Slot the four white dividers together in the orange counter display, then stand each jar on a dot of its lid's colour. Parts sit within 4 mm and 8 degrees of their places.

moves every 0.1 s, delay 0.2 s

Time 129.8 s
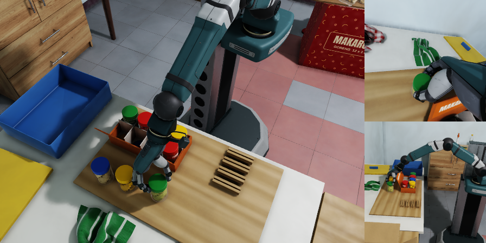C552 R482691343530592474411517459048t516515624i521578625m504579625e535601437

R501492500
R501481500
R501467499
R501457499
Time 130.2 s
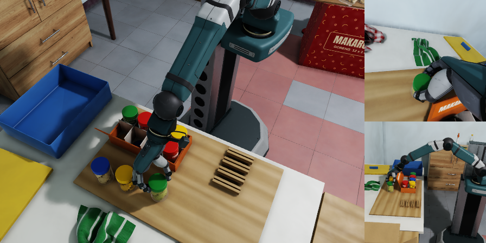C552 R482691343530592474411517459048t516515624i521578625m504579625e535600438

R500452500
R500450501
R500450501
R500450503
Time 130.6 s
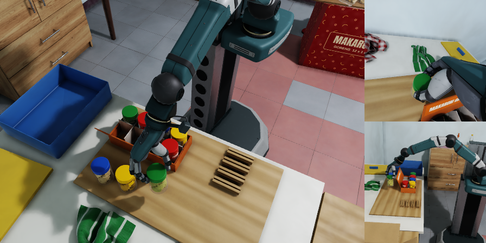C552 R482673343530592474411517459048t515516624i521578625m504579625e538593441

R499452508t502520497
R498456515500501500500
R496467524500503500500
R495482533500504500500
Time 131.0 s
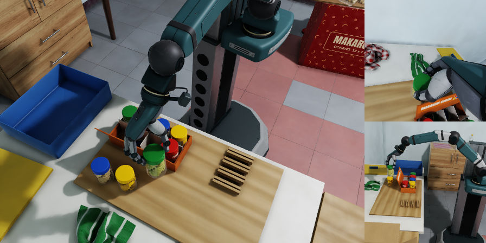C552 R482651345529592474410517459048t515516624i521578625m504579625e540587446

R494501539500504500500
R493516542501505500500
R493528539501505499500
R493534534500505500500
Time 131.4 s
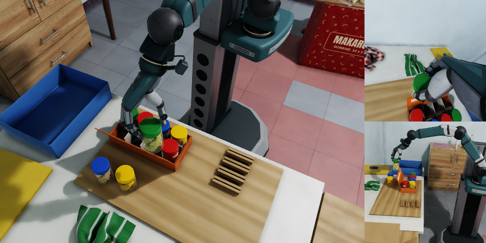C552 R480643358528592472408517464048t516515624i521578625m504579625e544577456

R494537529500504500500
R496536525501503500500
R496529518501502500500
R497519512500502500500
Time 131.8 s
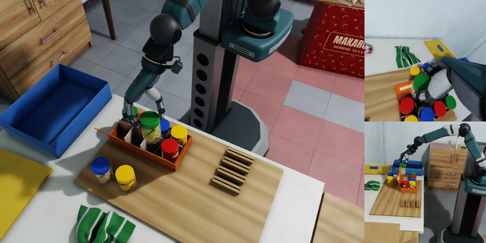C552 R478655372526592470406517470048t516515624i521578625m504579625e545573463

R498509507
hold
hold
R500500500
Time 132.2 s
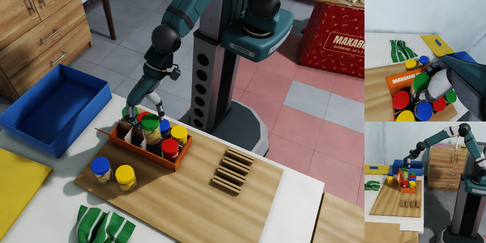C552 R476666379525592470405517473048t516515624i521578625m504579625e543574463

R500501500
R500503501500498502500
R500506502500497503500
R501512502500497502500
R501520501
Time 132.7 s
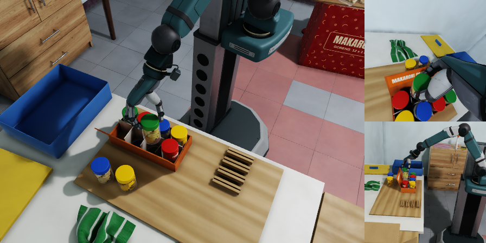C552 R476667379524592470405516472048t516515624i521578625m504579625e543574463

R500525500500499501500
R499525500
R500525501
R500525501
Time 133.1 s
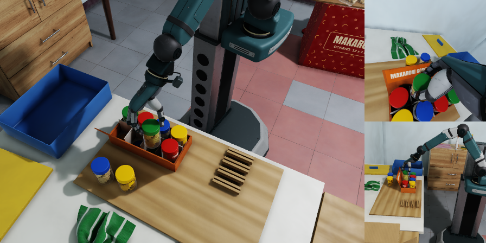C552 R476675379523593471406514470048t516515624i521578625m504579625e541576461

R500523500
R500520500
R500515500
R500510501
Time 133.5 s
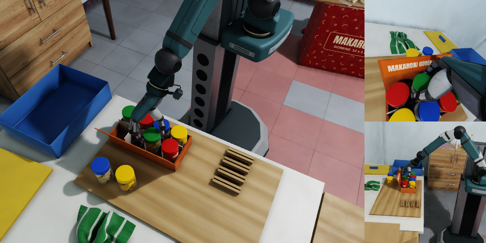C552 R476685380523593471406514469048t516515624i521578625m504579625e538580458

R500504500
hold
hold
Rt501516498i499490499m501494499
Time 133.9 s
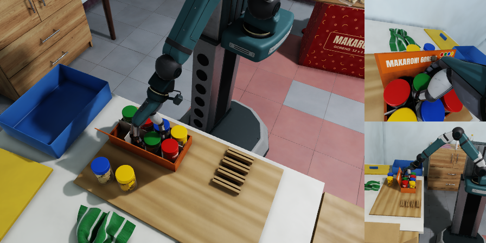C552 R476690380523593471406514470048t516515624i521578625m504579625e536582456

Rt500505500i500497500m500498500
Rt500499500i500501500m500501500
Rt500497500i500503500m500503500
Rt500495500i500505500m500505500
Rt499494500i500506500m500507500
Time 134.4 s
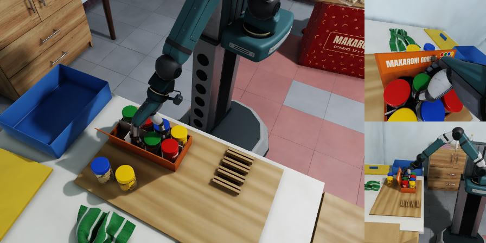C552 R476690379523593471406513469051t516514625i521579626m504580626e536582456

R500501500t499496500i500504500m500507500
Rt499499500m500507500
Rm500507500
hold
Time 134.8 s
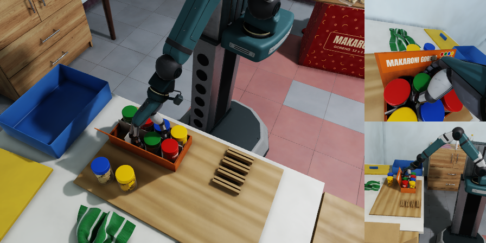C552 R476691380523593471406513469061t516508625i521585626m504583625e536582456

R500499500
R500490500
R500480499t500498500i500502500m499506501
R498468498m500499501
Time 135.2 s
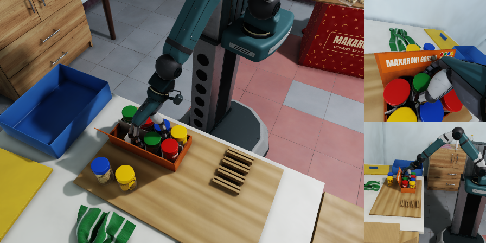C552 R476690380523593471406514470063t515509625i521585626m504588625e536581456

R495460496499501500500m500497500
R485459490498501501500
R474463484497501503500
R464477478497501504500m500499500
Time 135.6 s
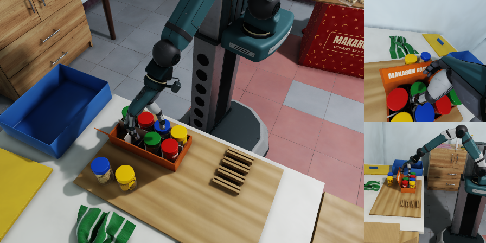C552 R474675378522593470405513470066t515507625i521587626m504588626e540577460

R458492475496502505500
R456506474495502505500
R457516475495502505500
R461525477496501505500
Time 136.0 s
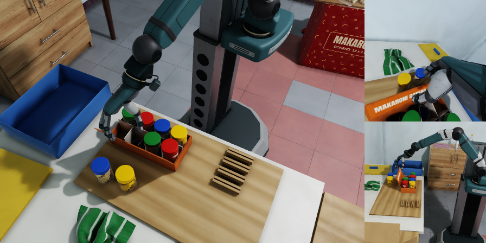C552 R458667368516592465404506472065t515507625i521587626m504587625e535582457

R467529481496501505500
R476527487
R485520492498501502500
R493511496
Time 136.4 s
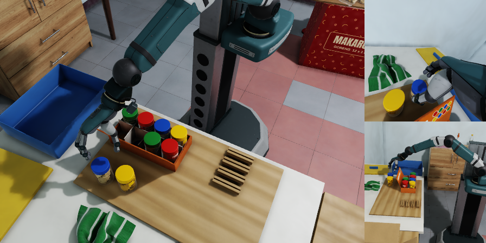C552 R442678359510591460404499473065t515507625i521587626m504587625e524598449

R498504500499500501500
hold
hold
R499508500
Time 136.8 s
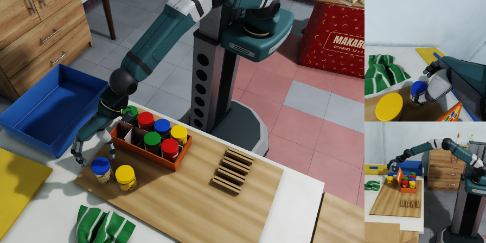C552 R439682357508591459404497474065t515507625i521587626m504587625e521604446

R500517500
R500521500
R500520500t500505500i500495500m500494500
R500513500t500511500i500489500m500488500
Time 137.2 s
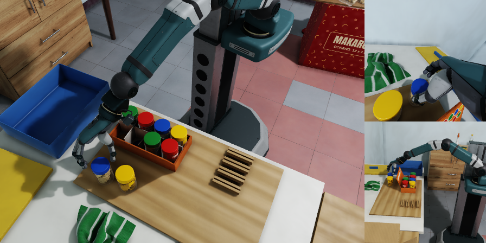C552 R439687357508591459404497474065t515507625i521587626m504587625e521606446

R500507500t500511500i500489500m500488500
R500502500t500504500i500495500m500495500
Rm500499499
Rt500510499i499494499m500497499
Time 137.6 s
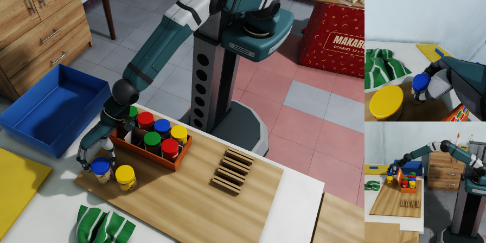C552 R439691357508591459404497474049t515514625i521579626m504578626e519609445

Rt501518497i499489498m500495499
Rt501520497i499488498m500494499
Rt501521496i500486497m500492498
Rm500491498
hold
R500498500i499486498m501492499
R500490500
R501478501
R503464503
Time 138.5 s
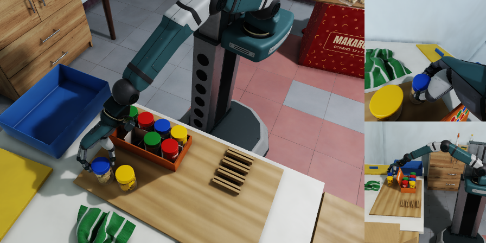C552 R439691357508591459404497474047t515515624i522577625m504576625e519609445

R505453506
R507449509
R509448512500500500500
R512449515
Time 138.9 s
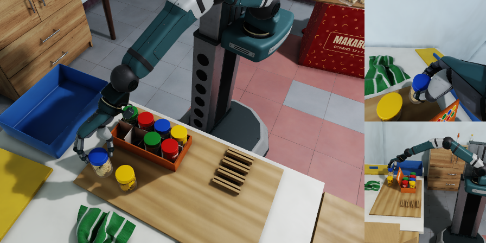C552 R440677359508591459404497474047t515515624i521577625m504577626e523600448

R515452518500501500500
R520462523
R524475528
R527497532
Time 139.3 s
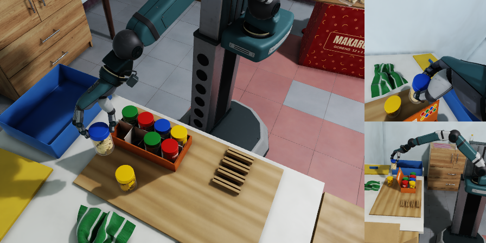C552 R445655365507590458403496475047t515515624i521577625m504577626e530586456

R527517533500501499500
R524531529500501499500
R519537523
R513532516
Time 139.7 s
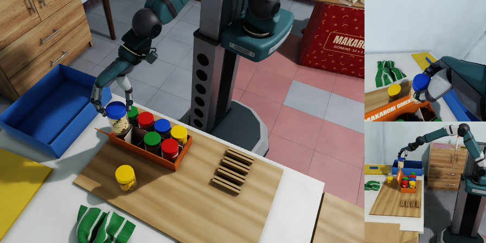C552 R456652379507590458403496476047t515515624i521577625m504577626e540574466

R508522510
R504512505
R501504502500500499500
hold
